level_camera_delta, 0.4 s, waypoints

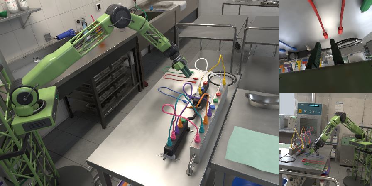R 275 779 1392, 53 77 -35, 56 0 83, 28. Base. Camera 829, -6 53 85, 99 12 0

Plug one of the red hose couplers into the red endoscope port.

R529542481498502499500 B500500500
